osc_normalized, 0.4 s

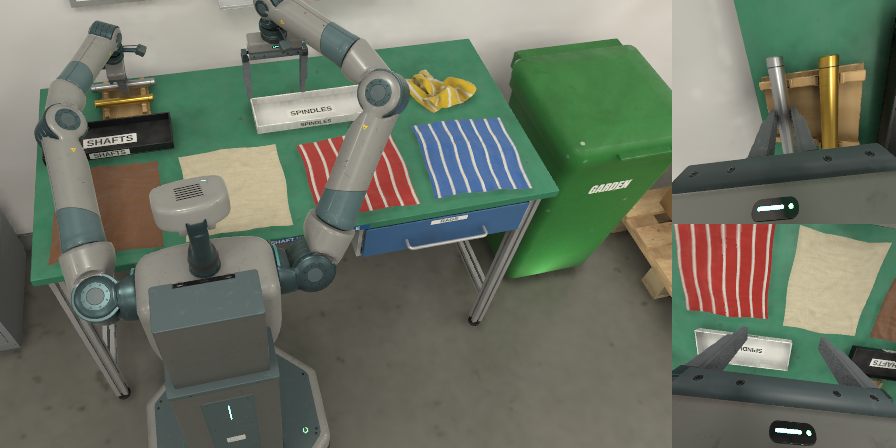R 529 -243 1107, 0 0 -100, 0 100 0, 128. L 880 175 891, 34 0 -94, -94 0 -34, 24. Base. Camera -721 -50 2195, 58 -18 -80, -23 -97 5

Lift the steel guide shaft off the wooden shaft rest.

[0.000, 0.000, 0.000, 0.000, 0.000, 0.000, -1.00, -0.037, -0.002, 0.102, 0.000, 0.000, 0.000, 0.78, 0.000, 0.000, 0.000]
